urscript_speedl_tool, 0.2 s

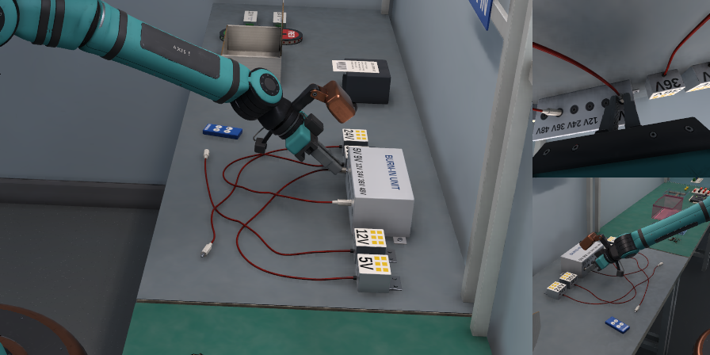R 168 834 1604, 74 67 -2, 2 0 100, 11. Camera 1684, 2 48 88, 100 -3 0

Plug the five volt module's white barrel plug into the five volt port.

speedl(in_tool([-0.010, -0.001, 0.018, 0.00, 0.00, 0.00]), a=5)
rq_move(255)
